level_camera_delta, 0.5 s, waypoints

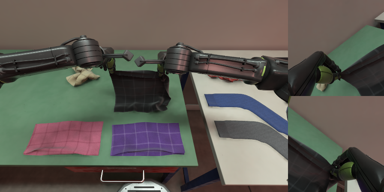R 73 404 446, -1 98 20, 0 -20 98, 0, tips 18 40 125, 22 53 126, 4 47 125, -13 47 122, -28 49 109. L -134 388 449, -1 98 19, 1 19 -98, 0, tips 15 -39 126, 22 -52 126, 4 -50 126, -13 -47 121, -28 -49 109. Base. Head 0 52. Camera 1399, 0 79 62, 100 0 0

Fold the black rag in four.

R501527547500500500500t498515494i498489496m500496498r500501500l500500500 L500528547500500500500t502481493i499511496m500503498r500499500l500500500 B500500500 E500500
